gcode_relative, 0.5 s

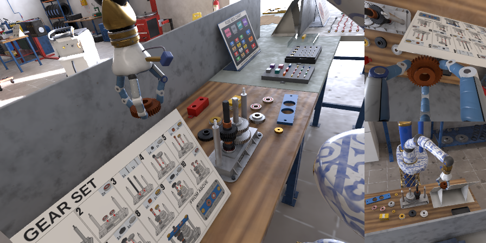R 593 207 313, 0 0 -100, 35 94 0, 64, tips 0 -41 146, 33 20 146, -35 20 146. Base. Camera 213 518 555, 55 -63 -54, -81 -56 -17

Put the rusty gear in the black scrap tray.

G91 G1 X-0.2 Y0.3 Z-0.5 A0.0 B0.0 C0.0 S49.2
M100 (base) 77.4 91.5 0.1
